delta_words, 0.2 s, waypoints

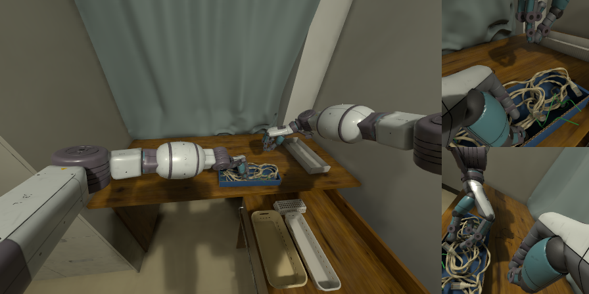R 265 500 686, -25 97 5, -94 -26 23, 0, tips 21 48 153, 25 65 155, 8 54 85. L 144 601 575, 46 88 -12, -26 0 -97, 5, tips 22 -40 153, 24 -76 155, 8 -54 93. Base. Head 0 36. Camera 751, 0 58 81, 100 0 0

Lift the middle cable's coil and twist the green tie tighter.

R right 0t500502499i501497499m500500501 L right 2 down 7 near 1 tipaway 0 close 1t499500501i500500500m500500500 B500500500
